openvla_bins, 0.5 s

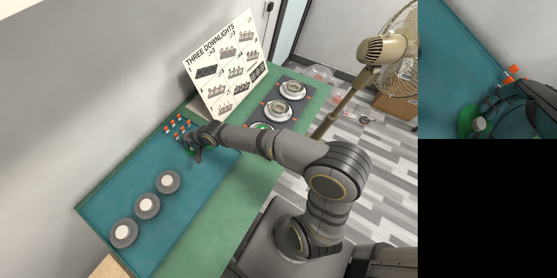R -67 35 757, 5 51 86, -80 -50 34, 28, tips 13 19 104, 20 60 105, 5 60 105. Base. Camera 688, -5 -51 -86

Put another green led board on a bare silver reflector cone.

127 128 128 128 128 128 54 128 132 128 128 121 128 128 123 128 128 128 128
